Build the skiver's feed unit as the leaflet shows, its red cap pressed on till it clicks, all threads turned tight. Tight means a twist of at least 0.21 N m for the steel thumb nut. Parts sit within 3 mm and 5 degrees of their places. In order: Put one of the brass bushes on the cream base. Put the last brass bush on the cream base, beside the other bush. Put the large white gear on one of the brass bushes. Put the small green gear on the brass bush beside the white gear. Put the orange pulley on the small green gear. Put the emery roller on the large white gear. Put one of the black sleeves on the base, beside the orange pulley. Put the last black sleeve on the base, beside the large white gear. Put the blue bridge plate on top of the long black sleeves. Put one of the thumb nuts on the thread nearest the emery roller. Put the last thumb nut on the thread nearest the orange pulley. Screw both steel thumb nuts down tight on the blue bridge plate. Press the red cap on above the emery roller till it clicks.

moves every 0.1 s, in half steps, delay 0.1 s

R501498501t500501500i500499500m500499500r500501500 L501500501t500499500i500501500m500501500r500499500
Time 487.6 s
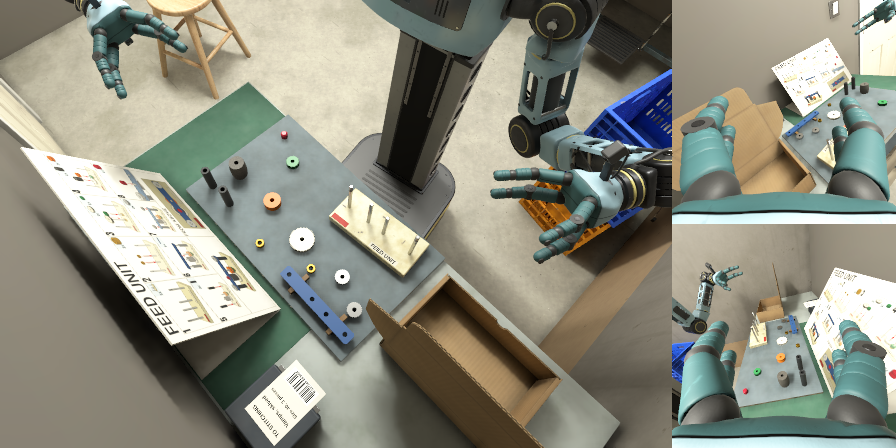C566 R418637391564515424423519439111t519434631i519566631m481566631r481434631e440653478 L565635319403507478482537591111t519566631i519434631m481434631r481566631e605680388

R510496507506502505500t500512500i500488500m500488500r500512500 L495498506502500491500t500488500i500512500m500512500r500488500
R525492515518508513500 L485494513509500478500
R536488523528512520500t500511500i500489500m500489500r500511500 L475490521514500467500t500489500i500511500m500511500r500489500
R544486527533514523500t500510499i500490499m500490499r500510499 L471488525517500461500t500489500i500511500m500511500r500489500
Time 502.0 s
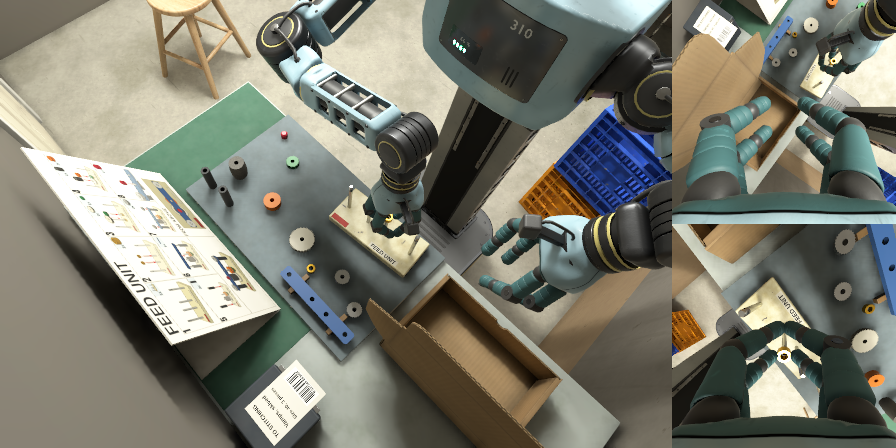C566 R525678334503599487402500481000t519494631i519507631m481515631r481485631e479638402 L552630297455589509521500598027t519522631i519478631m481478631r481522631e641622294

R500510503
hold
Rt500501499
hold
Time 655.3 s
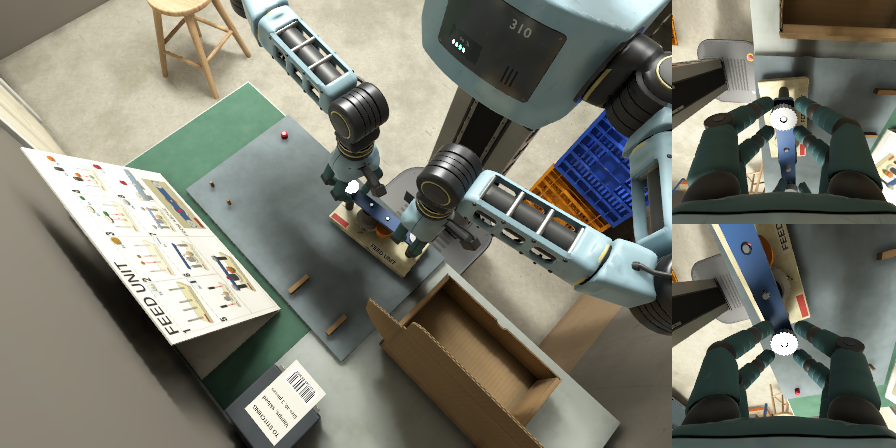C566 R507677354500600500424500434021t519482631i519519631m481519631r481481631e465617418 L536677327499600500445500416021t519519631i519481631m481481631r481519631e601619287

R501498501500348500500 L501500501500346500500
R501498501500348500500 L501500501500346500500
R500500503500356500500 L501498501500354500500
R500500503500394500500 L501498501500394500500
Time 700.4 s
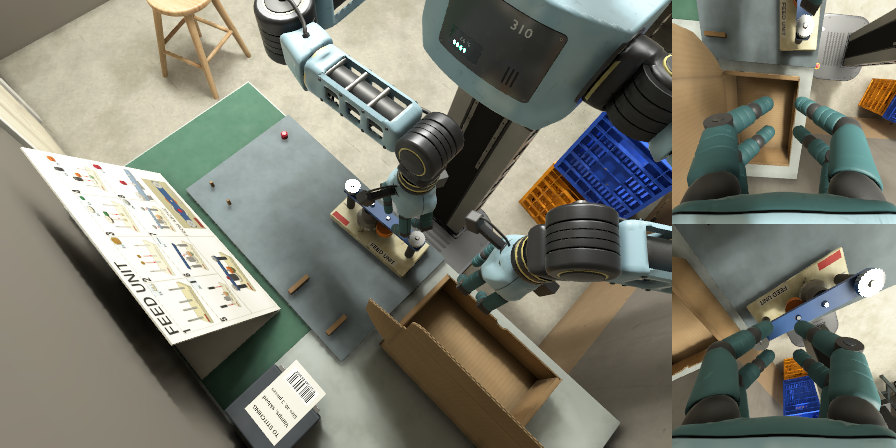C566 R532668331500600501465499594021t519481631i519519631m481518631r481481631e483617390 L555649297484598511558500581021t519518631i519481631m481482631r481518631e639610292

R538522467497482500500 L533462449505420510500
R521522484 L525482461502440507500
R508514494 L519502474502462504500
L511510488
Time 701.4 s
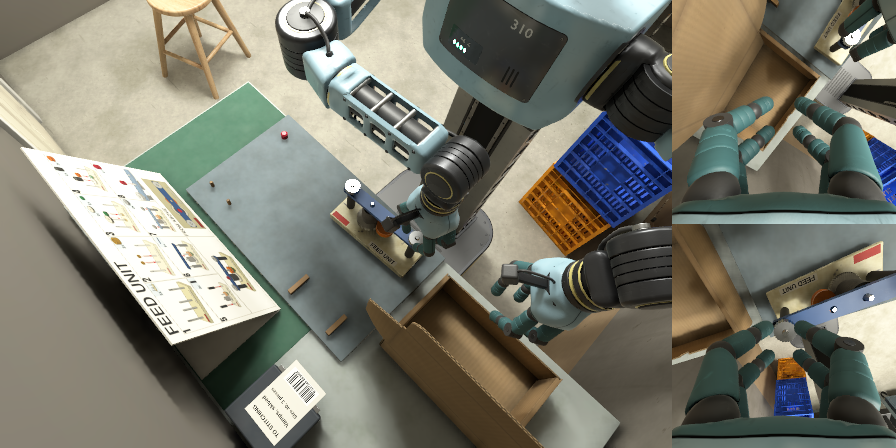C566 R537672327500600500458500591021t519481631i519519631m481518631r481481631e489619386 L560647289476597506521499598021t519518631i519481631m481482631r481518631e647611297

hold
hold
R500498506 L499498504
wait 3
R499502504
R496506504
R495516506
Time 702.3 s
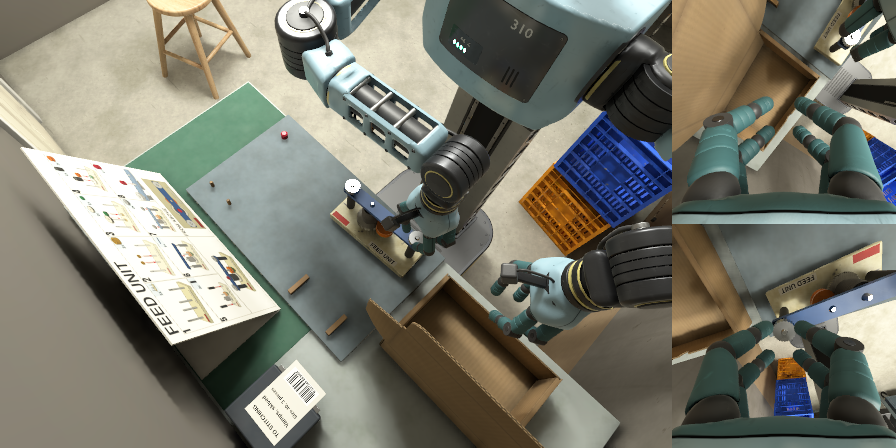C566 R537672327500600500458500591021t519481631i519519631m481518631r481481631e488618386 L560647289476597506521499598021t519518631i519481631m481482631r481518631e647611296

R497522506
R499528504
R500526503
R500518503
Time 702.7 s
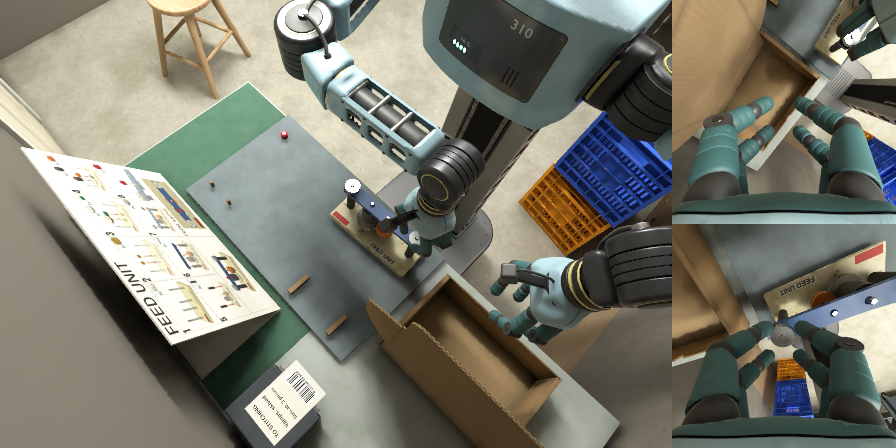C566 R536676328499600500458499591021t519481631i519519631m481518631r481481631e488620387 L560647289476597506521499598021t519518631i519481631m481482631r481518631e647611296

hold
hold
hold
R500500503
hold
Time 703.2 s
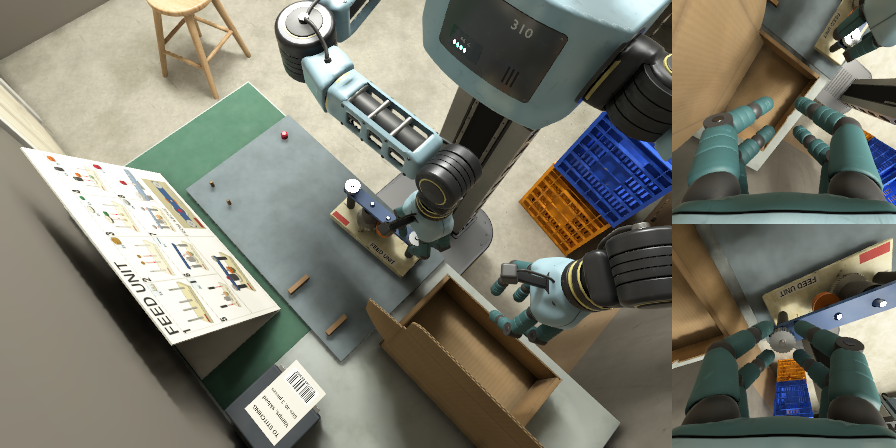C566 R536677328500600500458500591021t519481631i519519631m481518631r481481631e488621387 L560647289476597506521499598021t519518631i519481631m481482631r481518631e647611296

Rt500515498i500484497m500485497r500516497
hold
Rt500512498i500487497m500487497
Rt500509497i500493497m500492497r500511496
Rt499511496i500490495m500490495r500515493 L500496506
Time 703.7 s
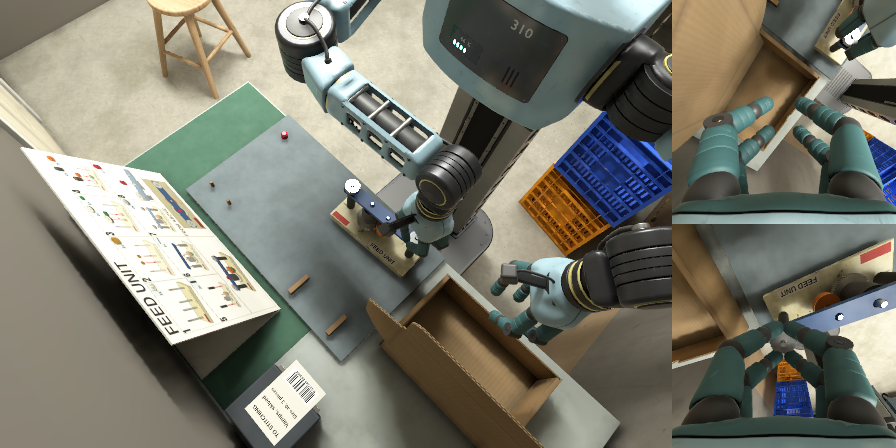C566 R536677327500600500458500591000t519492631i519508630m481508630r481491630e488621387 L560647289476597506521499598021t519518631i519481631m481482631r481518631e647611296

Ri500486493m500486493
Rt499508497i500483491m500483491
Ri500480489m500481489r500512494
Ri500479489m500480488
Rt499510496i500489495m500490495r500514494
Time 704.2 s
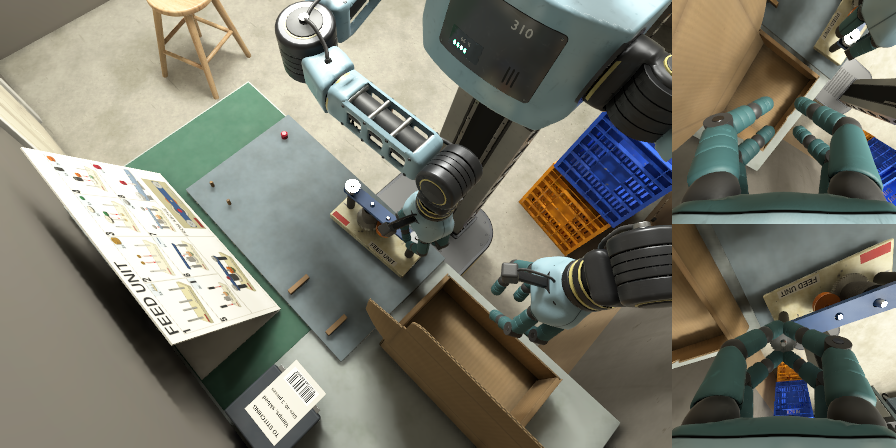C566 R536677327500600500458500591000t519493631i519505629m481504628r481492630e488621387 L560646289476597506521499598021t519518631i519481631m481482631r481518631e647611296

Ri500496498m500497498
Ri500498499m500499499
Ri500498499m500499500
R499502507
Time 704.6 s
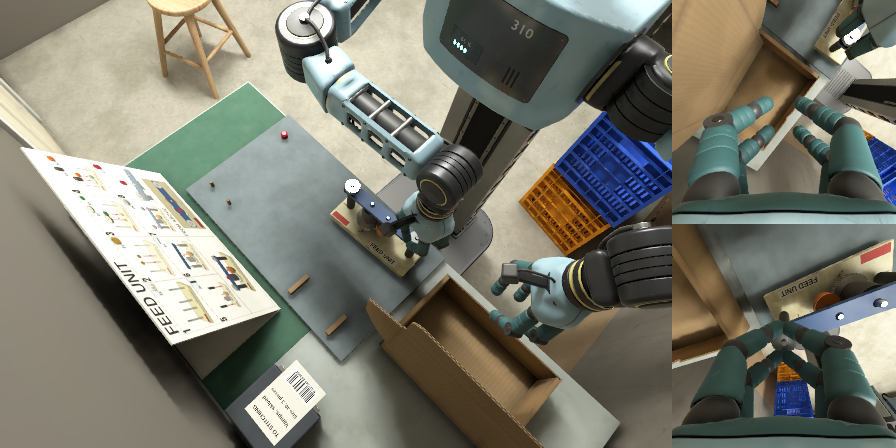C566 R536677327499600500458500591000t519494631i519506629m481505628r481493630e488621387 L560646289476597506521499598021t519518631i519481631m481482631r481518631e647611296

hold
R499506507m500497499 L499498504
R499510507500506500500
R499510507500546500500
R499510507500590500500
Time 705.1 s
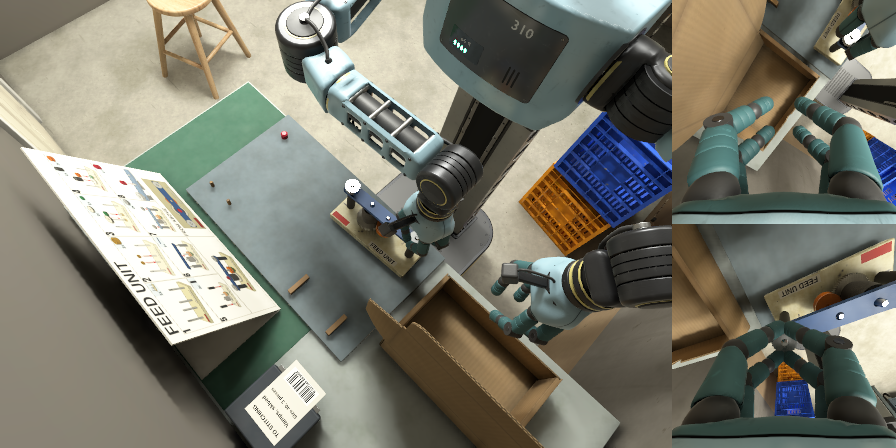C566 R536677327500600500460500591000t519495631i519507629m481506629r481494630e488621387 L560646289476597506521499598021t519518631i519481631m481482631r481518631e647611296

R499510507500628500500
R499510507500642500500
R499508507501648499500
R500506506501642499500t499505498i500496499r500510495
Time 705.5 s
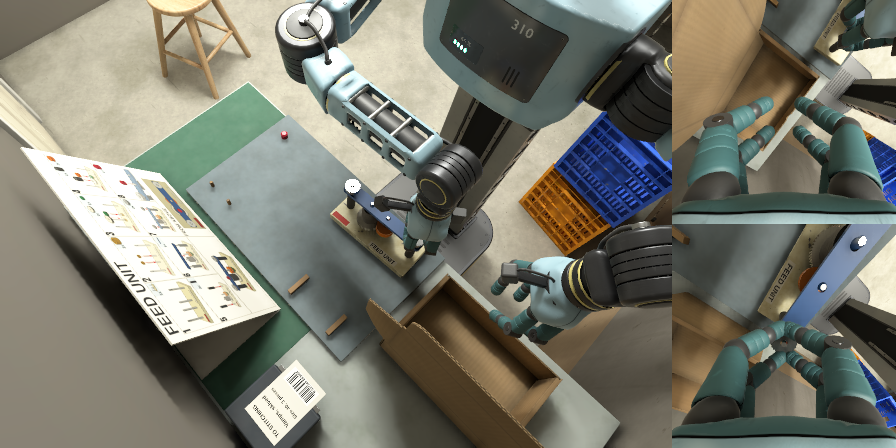C566 R536677327500600500535501594000t519497630i519505628m481509630r481497629e488622387 L560646289476597506521499598021t519518631i519481631m481482631r481518631e647611296

R500506506501604499500t499506497r500508495
R500506506500558500500i500495498r500506497
Ri500495498r500507496
R500506506500508500500
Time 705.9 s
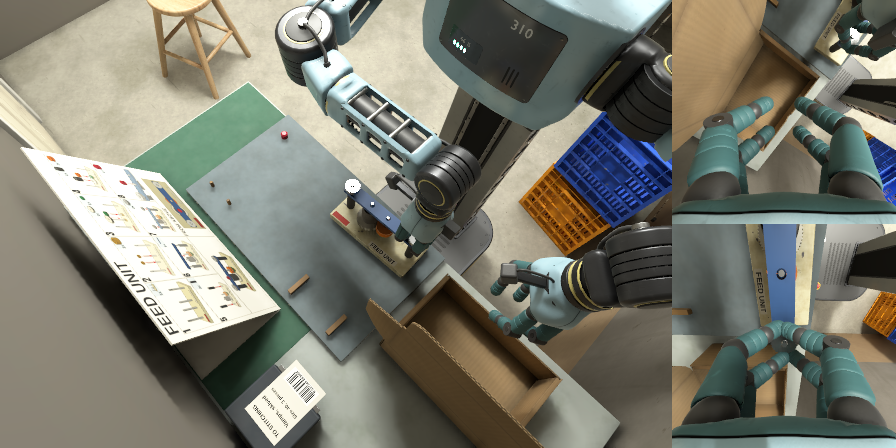C566 R536678327500600500572500570000t519494631i519503627m481511631r481499627e488623387 L560646289476597506521499598021t519518631i519481631m481482631r481518631e647611296

Ri500497499
hold
Ri500501501
R500506506500520500500
R500506506500556500500i500502502
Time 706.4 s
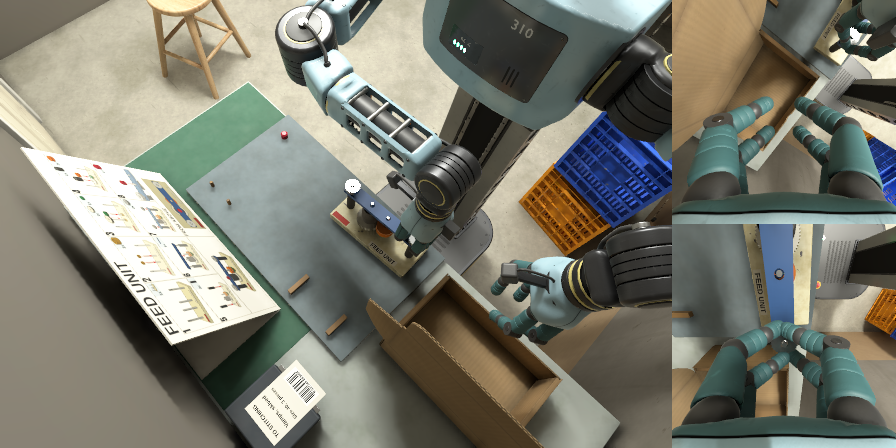C566 R536678327500600500573500569000t519494631i519502627m481511631r481499627e488623387 L560646289476597506521499598021t519518631i519481631m481482631r481518631e647611296

R502504507500570500500m500491496
R502504507500556500500i500502503m500487494
Ri500503504
hold
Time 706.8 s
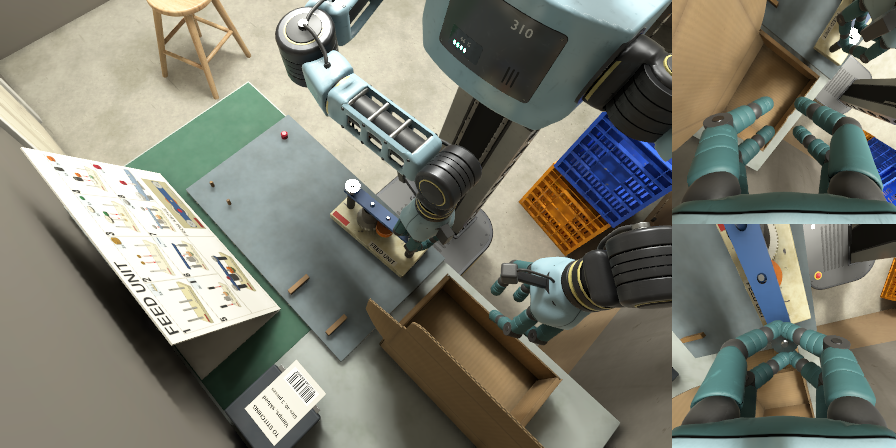C566 R536678327499600500589501545000t519494631i519502627m481509630r481500627e488624387 L560646289476597506521499598021t519518631i519481631m481482631r481518631e647611296

hold
hold
R500506506500538500500i500502500
R500506506500570500500i500504500
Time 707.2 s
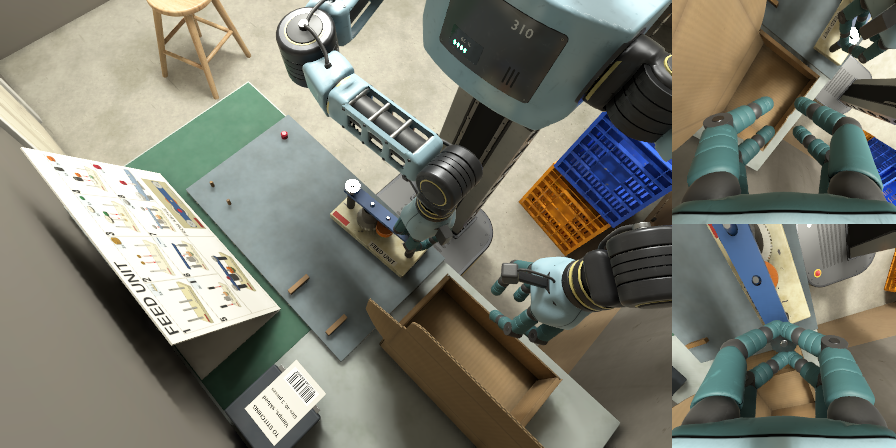C566 R536678327499600500591501541000t519493631i519501628m481507630r481500627e488624387 L560646289476597506521499598021t519518631i519481631m481482631r481518631e647611296

R500506506499568499500i500505501
R500504506499544499500i500505502
Ri500506503
Ri500506504
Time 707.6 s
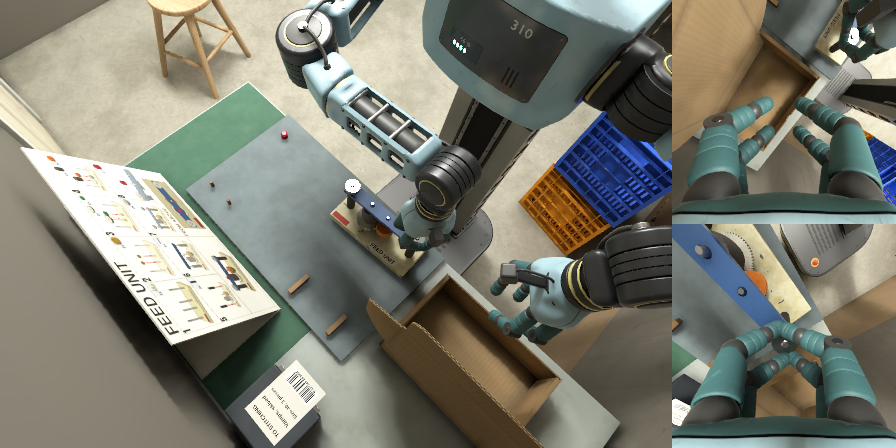C566 R536678327499600500599501513000t519494631i519502626m481509630r481501626e488625387 L560646289476597506521499598021t519518631i519481631m481482631r481518631e647611296

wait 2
R502494507t500505498i500503502m500494497r500502499
R502486507t500499500i500501500m500501500r500499500
R502484507t500497500i500504500m500504501r500496500
Rt500495500i500506500m500507501r500493500
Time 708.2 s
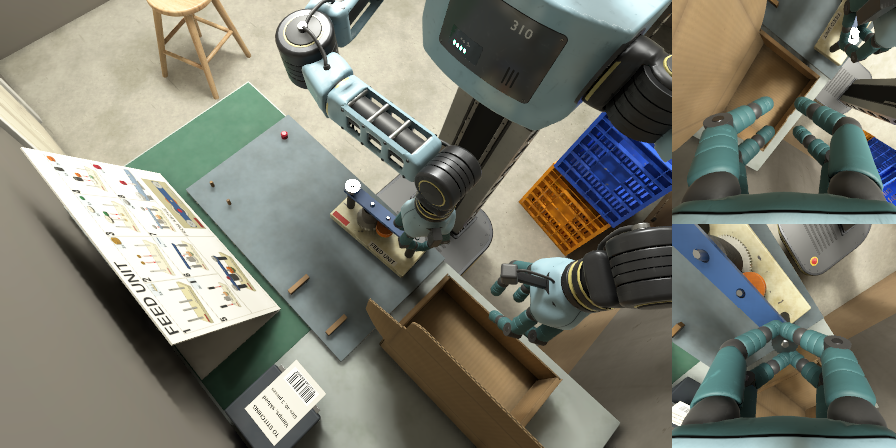C566 R536678327499600500599501511000t519492632i519502627m481510630r481501626e488625387 L560647288476597506521499598021t519518631i519481631m481482631r481518631e647611296

Rt500489500i500515502m500513501r500483502
Rt500491500i500521504m500513501r500477504
Rt500494499i500527506m500506500r500474505
Rt500499499i500531507m500501500r500472506
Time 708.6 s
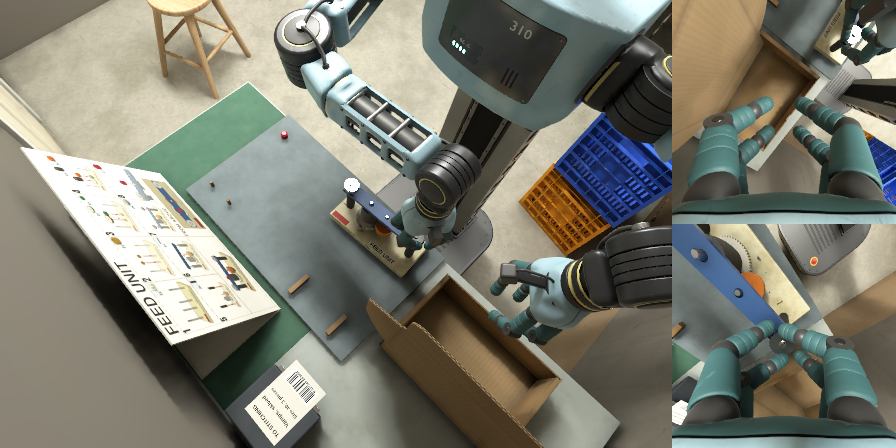C566 R536677327499600500599501511004t519482632i519502624m481520632r481497625e488624387 L560646289476597506521499598021t519518631i519481631m481482631r481518631e647611297

Ri500516504m500497499r500484504
Ri500498501r500499501
Ri500491500m500498500r500506500
hold
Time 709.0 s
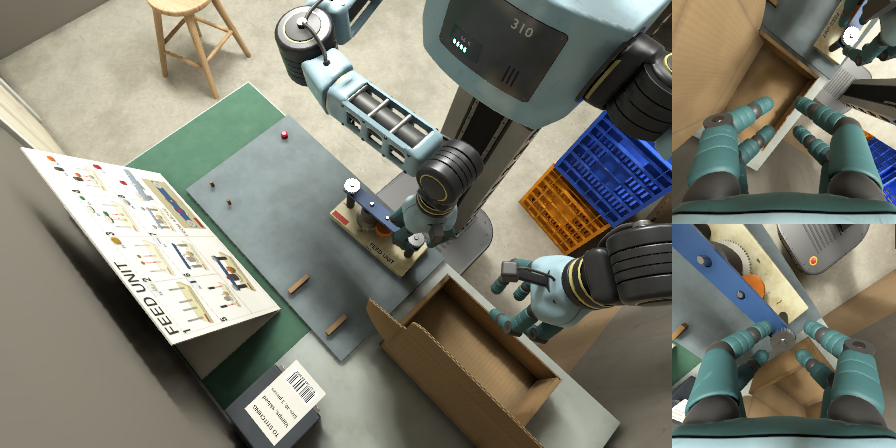C566 R536676328500600500600500509030t519481631i519527631m481521631r481474631e488624387 L560646289476597505521500598021t519518631i519481631m481482631r481518631e647611296

R501500501m500499500r500504500
R501500501
Rt500501500m500499500r500502500
Rm500499500
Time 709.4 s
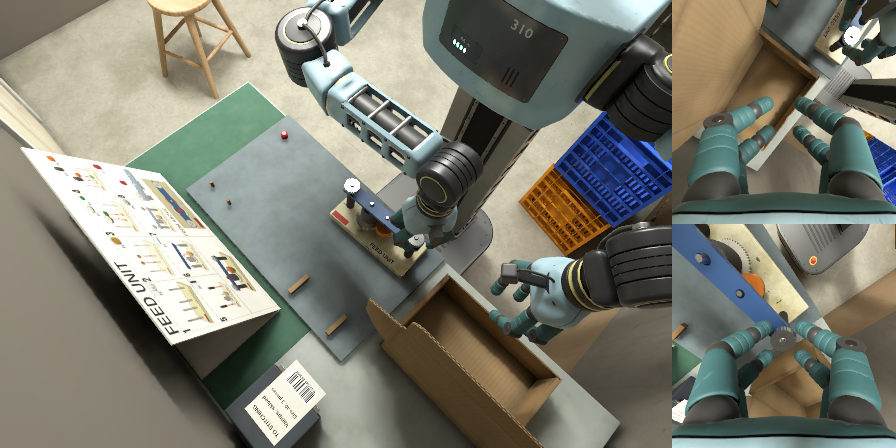C566 R536676327500600500600500509022t519481631i519519631m481520631r481480631e488624387 L560646289476597506521500598021t519518631i519481631m481482631r481518631e647611296

hold
hold
R496468507t500498500i500501500m500501500r500499500
R489442515500498500500
R476432526501488499500
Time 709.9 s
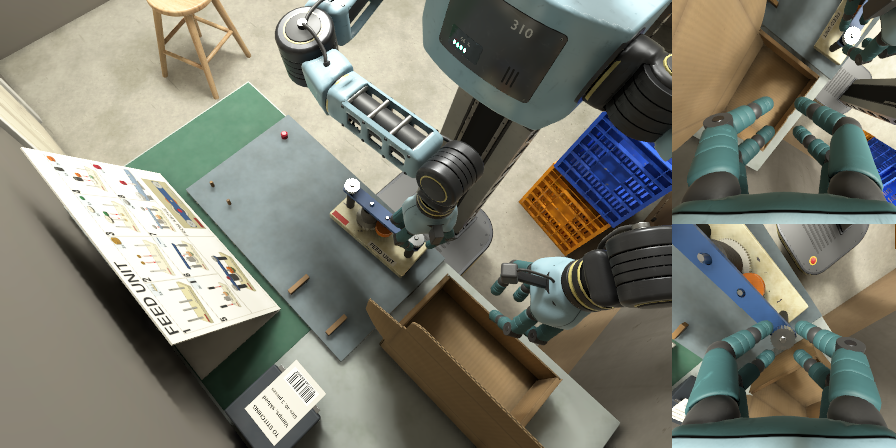C566 R536674328500600500600500509022t519481631i519519631m481519631r481481631e488624387 L560646289476597506521499598021t519518631i519481631m481482631r481518631e647611296

R463446540503474500500
R447472557507456501500
R435492571510442504500
R421506585512430505500
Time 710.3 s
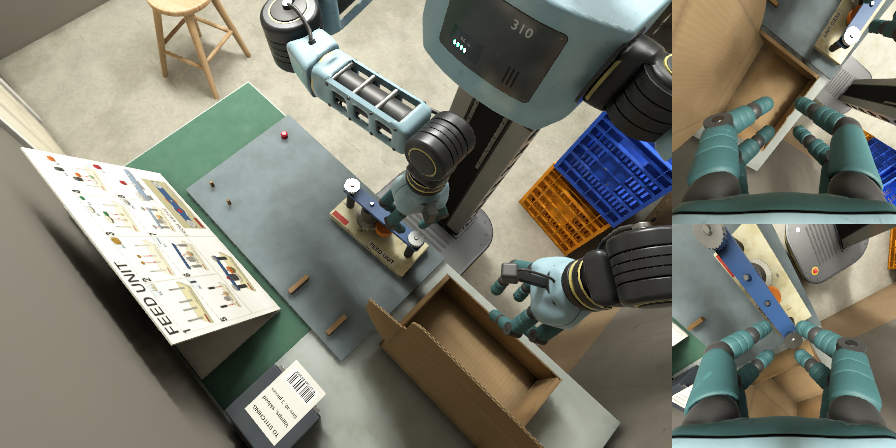C566 R530666334499600502597500525024t519480631i519520631m481520631r481480631e483620391 L560646289476597506521499598021t519518631i519481631m481482631r481518631e647611296

R412512596512424505500
R404516604513422507500
R401516607512420508500
R401516607510420509500
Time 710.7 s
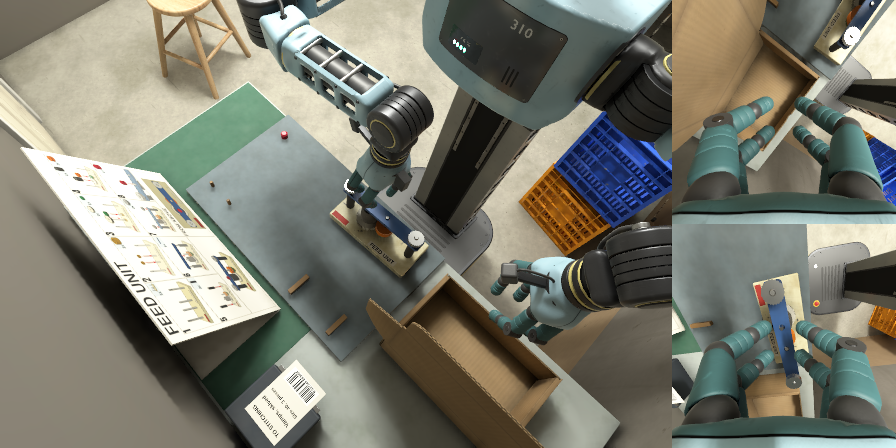C566 R515668349494600506578501562024t519480631i519520631m481520631r481480631e472620404 L560646289476597506521499598021t519518631i519481631m481482631r481518631e647611296

R401516607509420511500
R402516609509420511500
R402516609508420512500
R402516609506420514500
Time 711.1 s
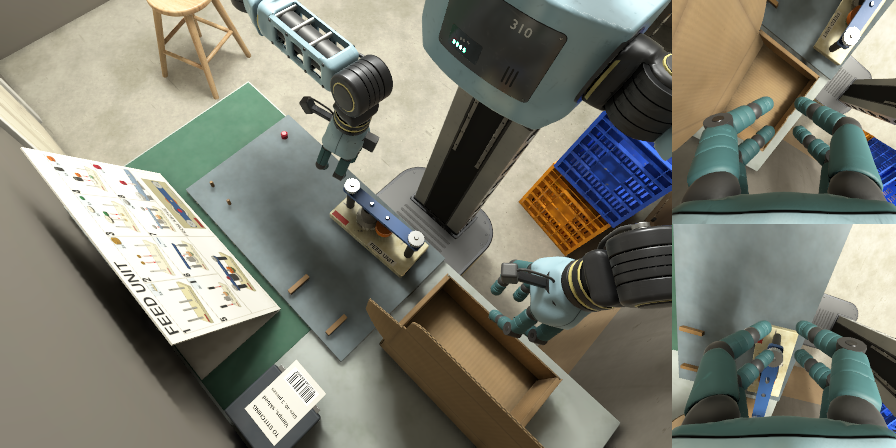C566 R498670365486599506543501590024t519480631i519520631m481520631r481480631e464619423 L560646289476597506521499598021t519518631i519481631m481482631r481518631e647611297

R402518609505420513500
R404516607503420514500
R407518604502420513500
R419518591499416516500
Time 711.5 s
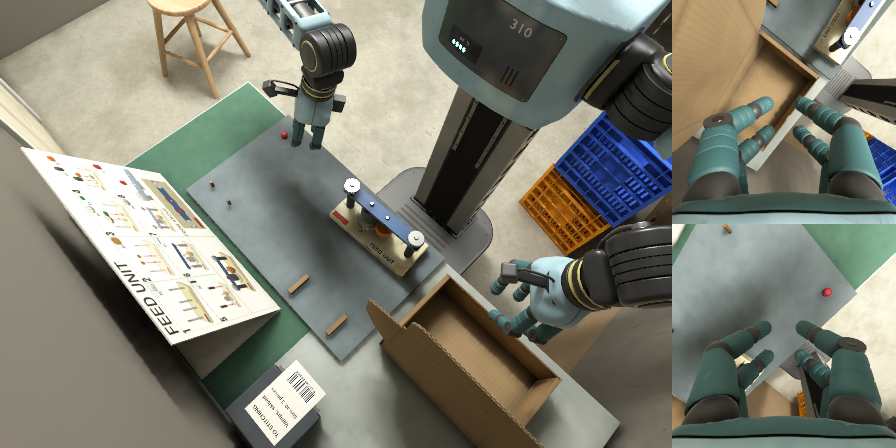C566 R482673382478598499499501600024t519480631i519520631m481520631r481480631e462618449 L560646289476597506521499598021t519518631i519481631m481482631r481518631e647611297

R432524576498416514500
R447534563499438513500
R455546551499464507500
R463560543
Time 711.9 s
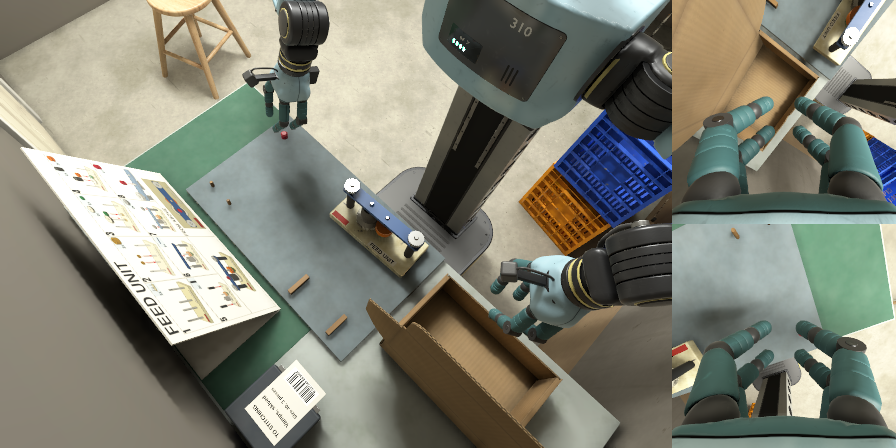C566 R471678394474596488459501591024t519480631i519520631m481520631r481480631e470617474 L560646289476597506521500598021t519518631i519481631m481482631r481518631e647611296

R472570531
R482576522
R491574513
R496554507
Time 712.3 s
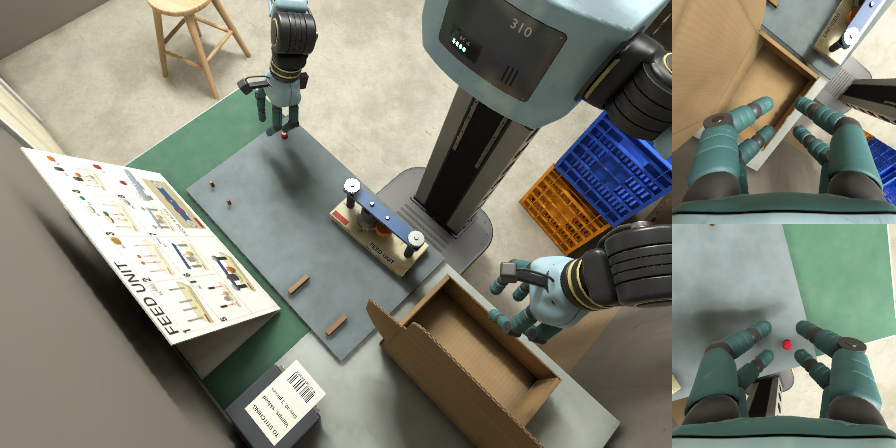C566 R466689399474596487455500590024t519480631i519520631m481520631r481480631e474618480 L560646289476597506521499598021t519518631i519481631m481482631r481518631e647611296

R500530503
hold
hold
hold
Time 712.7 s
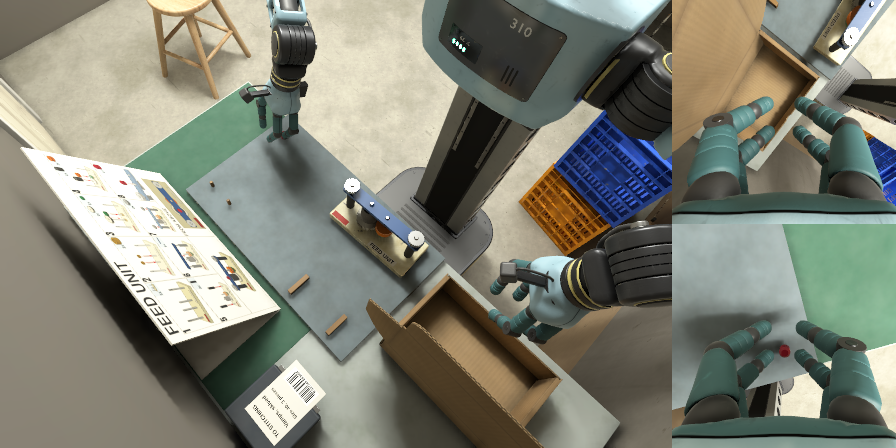C566 R465695399474596487456500590024t519480631i519520631m481520631r481480631e473620480 L560646289476597506521500598021t519518631i519481631m481482631r481518631e647611296

hold
R501498501
hold
R503496503
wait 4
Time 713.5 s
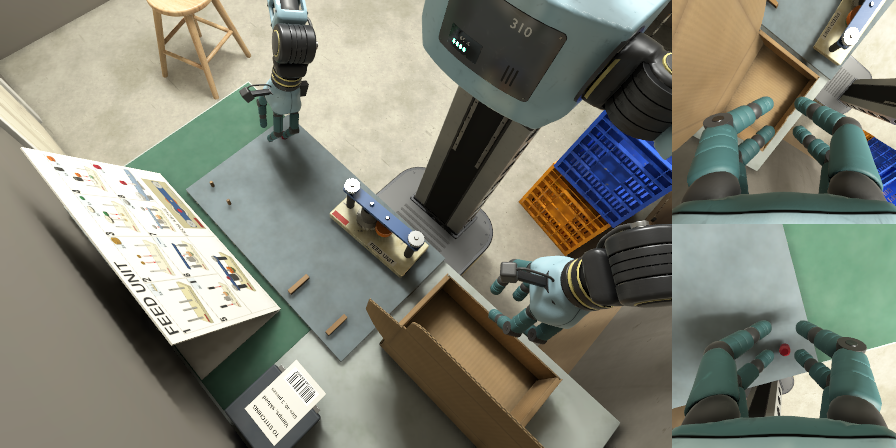C566 R466694400474596487456500590024t519480631i519520631m481520631r481480631e473619480 L560646289476597506521500598021t519518631i519481631m481482631r481518631e647611296

R503502503
R504508504
R504516504
R504524504
R503528503
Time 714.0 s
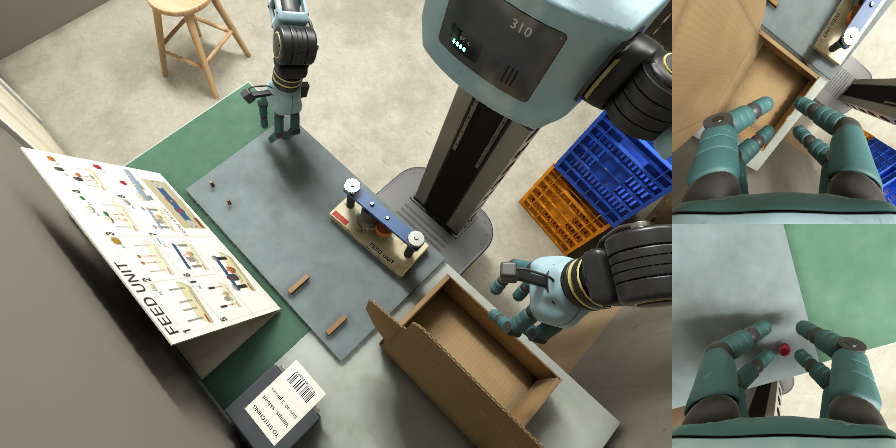C566 R466696400474596487456500590024t519480631i519520631m481520631r481480631e473620480 L560646289476597506521500598021t519518631i519481631m481482631r481518631e647611296

R503530503
R501520501
hold
hold
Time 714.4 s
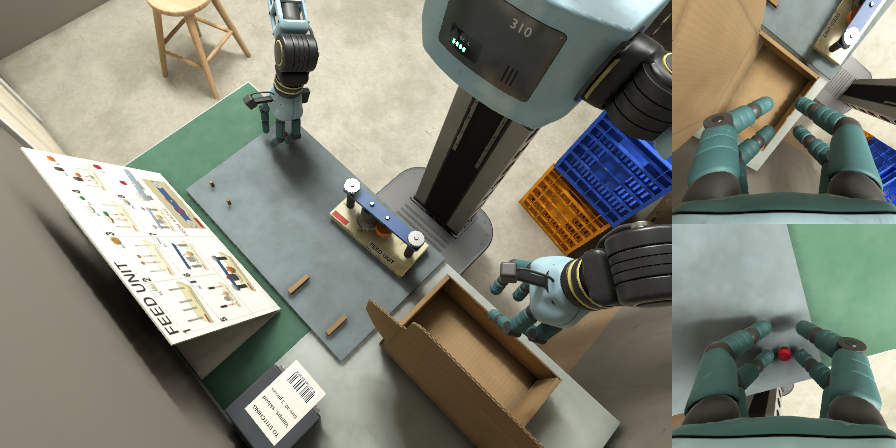C566 R466700400474596487456500590024t519480631i519520631m481520631r481480631e473621479 L560646289476597506521500598021t519518631i519481631m481482631r481518631e647611296

R501500501
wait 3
Rm500492500r500507500
Rm500490500r500510500
hold
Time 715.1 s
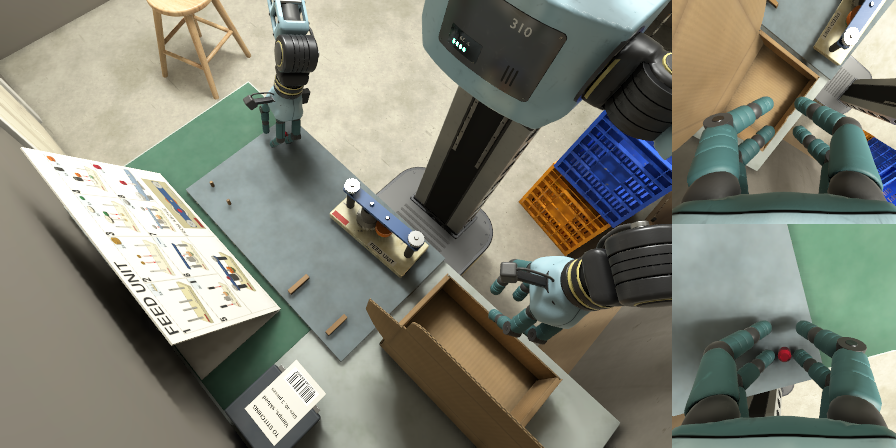C566 R466700400474596487456500590024t519480631i519520631m481517631r481483631e473621479 L560646289476597506521500598021t519518631i519481631m481482631r481518631e647611296

Rm500493500r500507500
Rm500490498r500511499
Rm500485496r500515497
Rm500482494r500518495
Rm500479491r500521492
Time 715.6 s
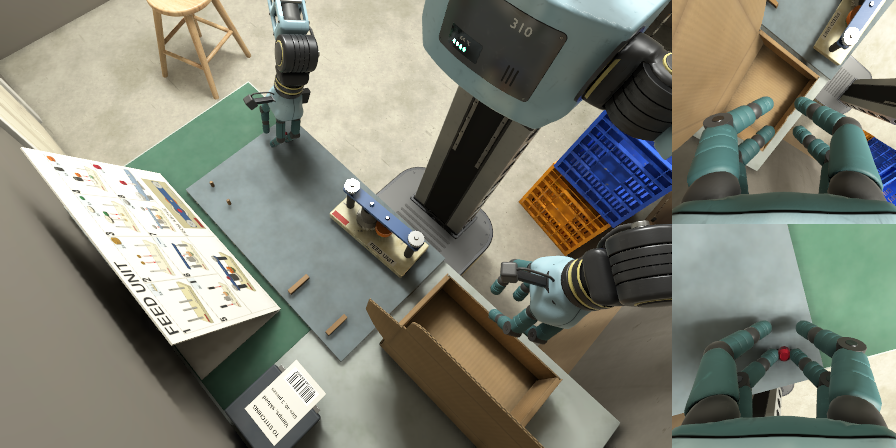C566 R466700400474596487456500590024t519480631i519520631m481514633r481487633e473621479 L560646289476597506521500598021t519518631i519481631m481482631r481518631e647611296

Rm500477489r500523489
Rm500476489
hold
hold
R503468500
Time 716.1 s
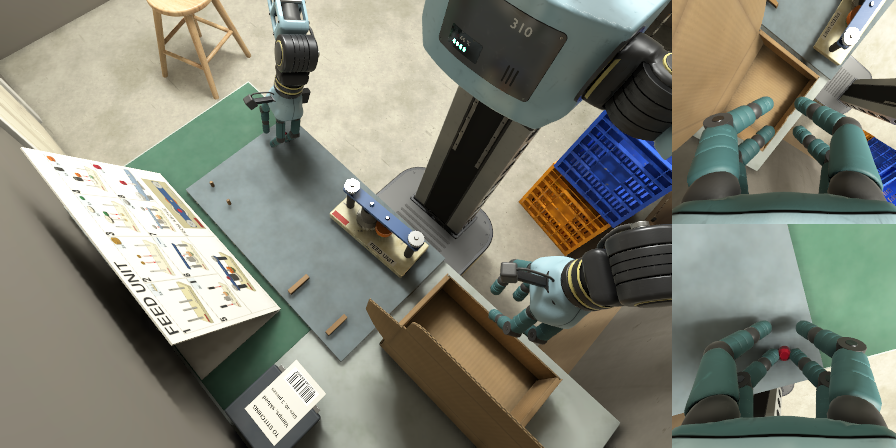C566 R466700400474596487456500590024t519480631i519520631m481513633r481487633e473621479 L560646289476597506521500598021t519518631i519481631m481482631r481518631e647611296

R508436494501500501500
R520404478
R538396459e476484467
R560408435500492500500e460488431
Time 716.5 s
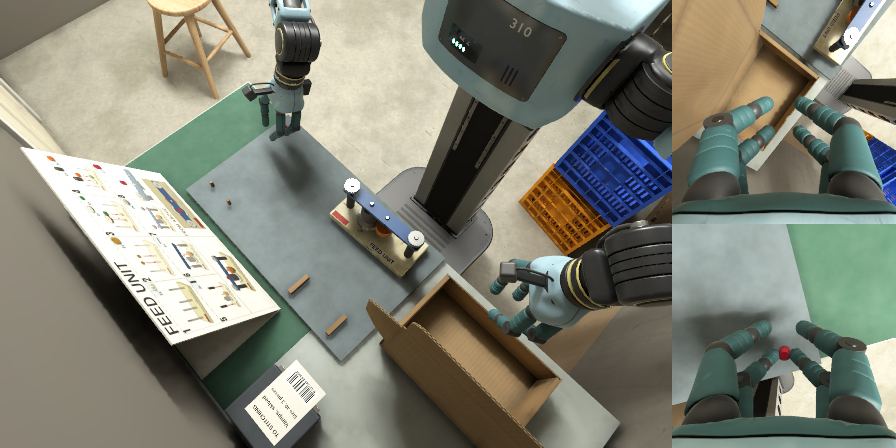C566 R468690398473595487456500590024t519480631i519520631m481513633r481487633e473620479 L560646289476597505521500598021t519518631i519481631m481482631r481518631e647611296

R576426418500486500500
R587446406501482499500
R592458400500484500500
R595464397500486500500
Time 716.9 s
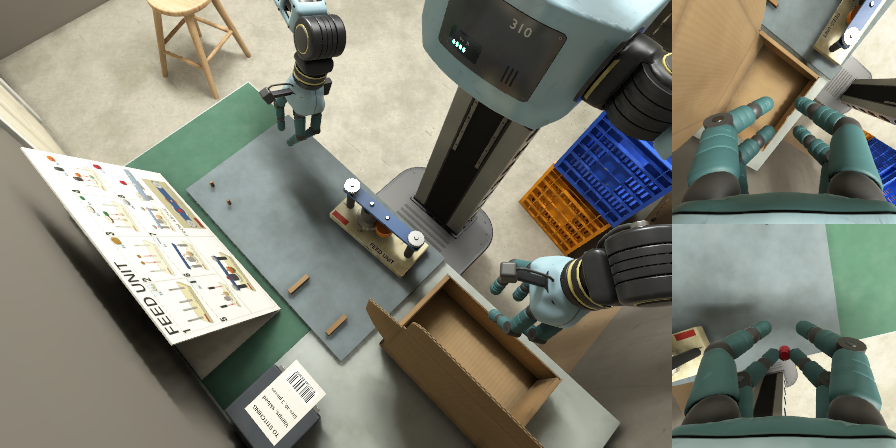C566 R482677383475596485449499586024t519480631i519520631m481513633r481487633e464618460 L560646289476597505521500598021t519518631i519481631m481482631r481518631e647611296

R595466397500486500500
R596466398499486499500e494490339
R596466398499484499500e509486343
R595466400499484499500e522490352
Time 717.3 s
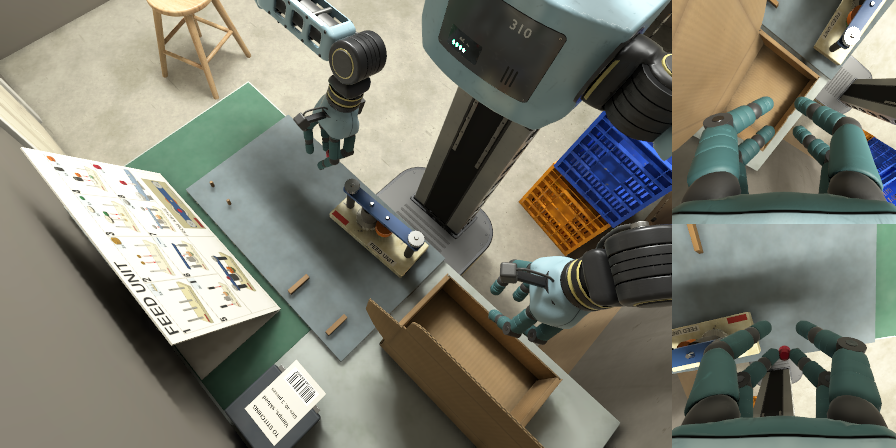C566 R495673368475596484443499582024t519480631i519520631m481513633r481487633e461618439 L560646289476597505521500598021t519518631i519481631m481482631r481518631e647611296

R594468401499484499500e533492361
R584476412499486499500e540496379
R573490423499488499500e541498399
R550514446
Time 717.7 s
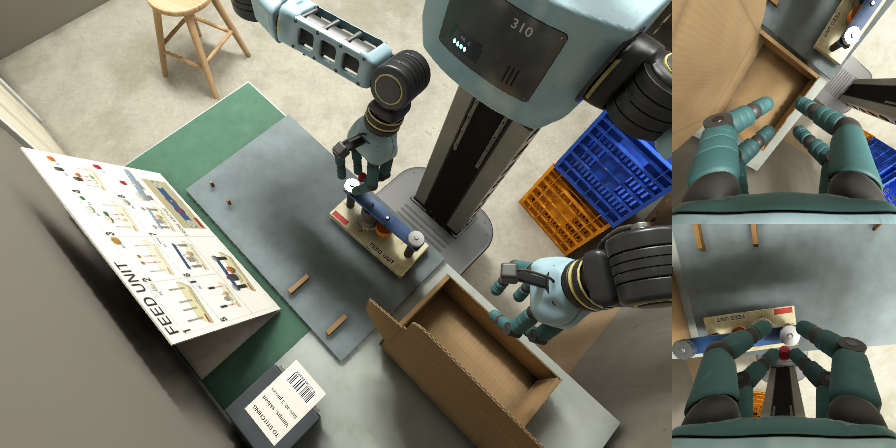C566 R510668352477596483436499577024t519480631i519520631m481513633r481487633e466617415 L560646289476597506521500598021t519518631i519481631m481482631r481518631e647610297

R531538466
R514536485497498500500
hold
hold
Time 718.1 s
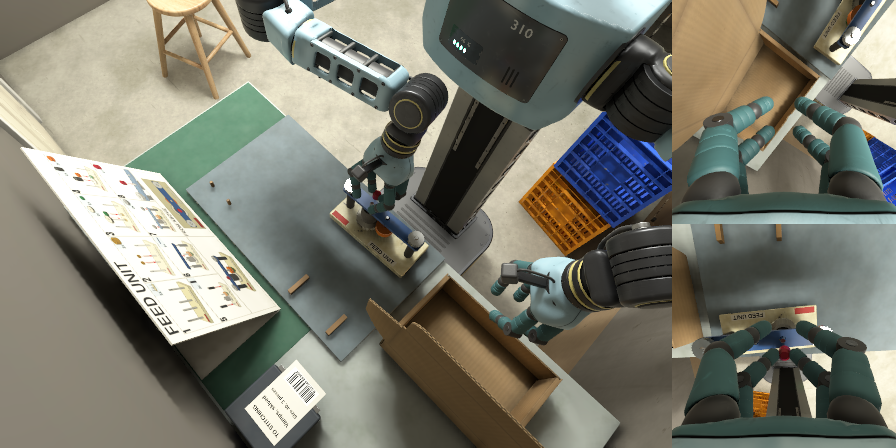C566 R516672345477596482434499576024t519480631i519520631m481513633r481487633e471618406 L560646289476597506521499598021t519518631i519481631m481482631r481518631e647611296

hold
hold
hold
hold
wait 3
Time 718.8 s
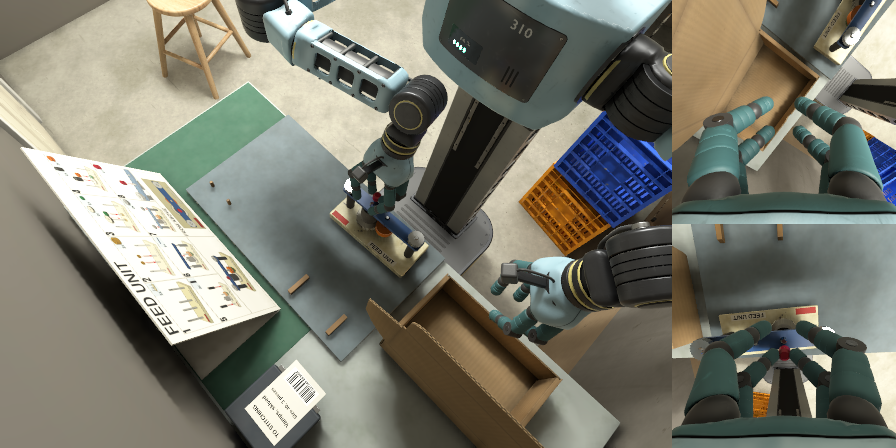C566 R516673345477596481434500575024t519480631i519520631m481513633r481487633e471619406 L560646289476597506521499598021t519518631i519481631m481482631r481518631e647611296

R499500504
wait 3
R493500496
R487502491
R485504489
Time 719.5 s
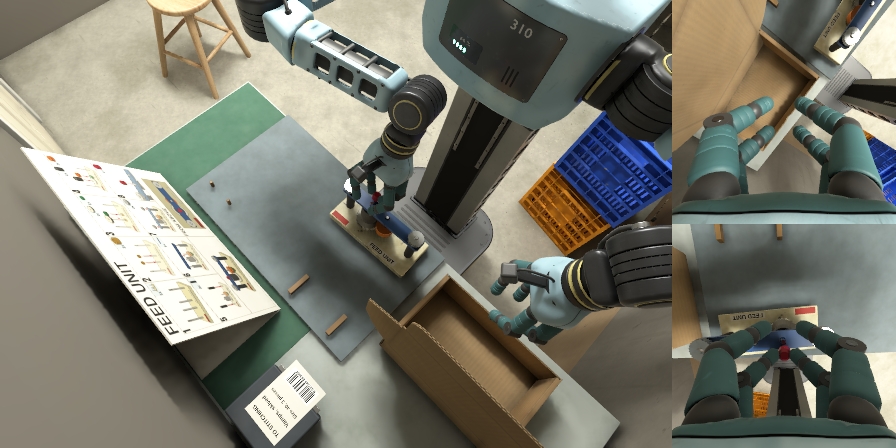C566 R516673345477596481434500575024t519480631i519520631m481513633r481487633e471619406 L560646289476597506521499598021t519518631i519481631m481482631r481518631e647611296

R490504493
R496506499
R499508501
R500512503
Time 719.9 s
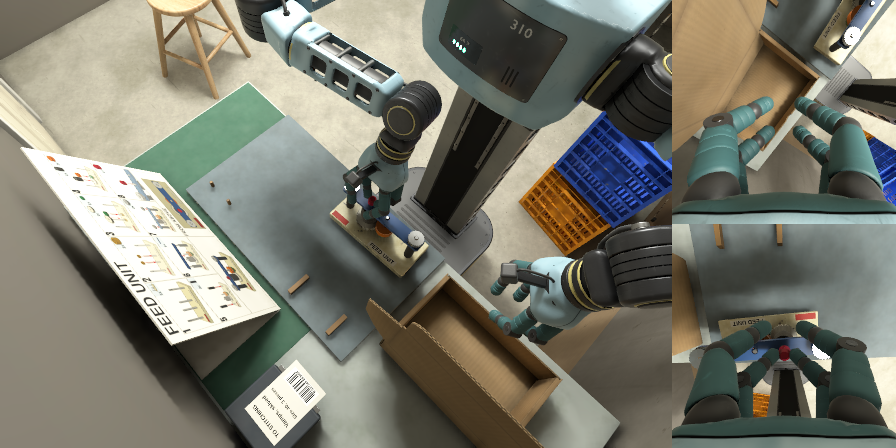C566 R514674344477596481434499575024t519480631i519520631m481513633r481487633e471619407 L560646289476597506521499598021t519518631i519481631m481482631r481518631e647611296

R500512503
R500510503
hold
hold
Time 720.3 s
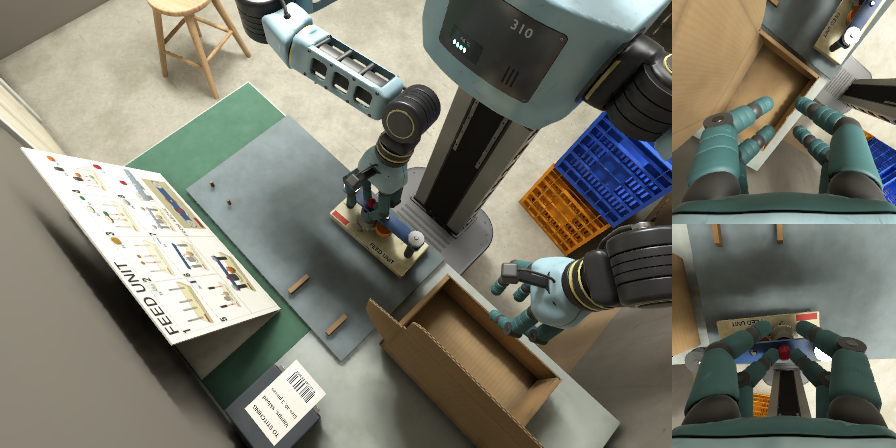C566 R514676343477596481434499575024t519480631i519520631m481513633r481487633e471620407 L560646289476597506521499598021t519518631i519481631m481482631r481518631e647611296

hold
Rm500510500r500490500
Rm500515500r500485500
Rm500515499r500485499
